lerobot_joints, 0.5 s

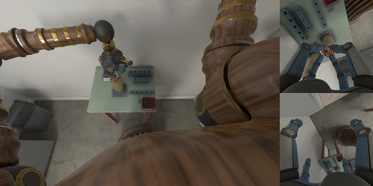R joints 30 107 84 116 72 88 -57, 108 -751 427, 0 0 -100, 0 100 0, 195, tips 0 -110 179, 109 0 179, 0 109 179, -109 0 179. L joints 22 90 -95 116 -92 86 -87, 531 -42 256, 0 0 -100, -100 1 0, 36, tips 0 28 179, 27 0 178, 0 -28 178, -28 0 179. Torso joints 461. Base. Camera 93 -26 823, 39 -16 -91, -37 -93 0
{"right_j1.pos": 30.1, "right_j2.pos": 107.5, "right_j3.pos": 84.0, "right_j4.pos": 116.3, "right_j5.pos": 71.8, "right_j6.pos": 87.6, "right_j7.pos": -56.9, "right_grip.pos": 100, "right_thumb_x.pos": 0.0, "right_thumb_y.pos": -109.6, "right_thumb_z.pos": 178.9, "right_index_x.pos": 109.4, "right_index_y.pos": 0.0, "right_index_z.pos": 179.0, "right_middle_x.pos": 0.0, "right_middle_y.pos": 109.4, "right_middle_z.pos": 179.0, "right_ring_x.pos": -109.4, "right_ring_y.pos": 0.0, "right_ring_z.pos": 179.0, "left_j1.pos": 22.4, "left_j2.pos": 89.8, "left_j3.pos": -94.8, "left_j4.pos": 115.6, "left_j5.pos": -92.4, "left_j6.pos": 85.8, "left_j7.pos": -87.5, "left_grip.pos": 18, "left_thumb_x.pos": 0.0, "left_thumb_y.pos": 27.8, "left_thumb_z.pos": 178.8, "left_index_x.pos": 27.4, "left_index_y.pos": 0.4, "left_index_z.pos": 178.5, "left_middle_x.pos": 0.3, "left_middle_y.pos": -27.7, "left_middle_z.pos": 178.4, "left_ring_x.pos": -27.6, "left_ring_y.pos": 0.3, "left_ring_z.pos": 178.6, "t1.pos": 460.6, "forward.pos": 0.0, "left.pos": 0.0, "turn_left.pos": 0.0}

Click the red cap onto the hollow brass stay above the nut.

{"right_j1.pos": 30.1, "right_j2.pos": 107.5, "right_j3.pos": 84.0, "right_j4.pos": 116.3, "right_j5.pos": 71.8, "right_j6.pos": 87.6, "right_j7.pos": -56.9, "right_grip.pos": 100, "right_thumb_x.pos": 0.0, "right_thumb_y.pos": -109.6, "right_thumb_z.pos": 178.9, "right_index_x.pos": 109.4, "right_index_y.pos": 0.0, "right_index_z.pos": 179.0, "right_middle_x.pos": 0.0, "right_middle_y.pos": 109.4, "right_middle_z.pos": 179.0, "right_ring_x.pos": -109.4, "right_ring_y.pos": 0.0, "right_ring_z.pos": 179.0, "left_j1.pos": 22.4, "left_j2.pos": 89.8, "left_j3.pos": -94.8, "left_j4.pos": 115.6, "left_j5.pos": -92.4, "left_j6.pos": 85.8, "left_j7.pos": -87.5, "left_grip.pos": 46, "left_thumb_x.pos": 0.0, "left_thumb_y.pos": 54.6, "left_thumb_z.pos": 178.8, "left_index_x.pos": 55.2, "left_index_y.pos": -0.2, "left_index_z.pos": 178.4, "left_middle_x.pos": 0.3, "left_middle_y.pos": -55.1, "left_middle_z.pos": 178.4, "left_ring_x.pos": -54.3, "left_ring_y.pos": 0.3, "left_ring_z.pos": 178.5, "t1.pos": 460.6, "forward.pos": 0.0, "left.pos": 0.1, "turn_left.pos": 0.0}
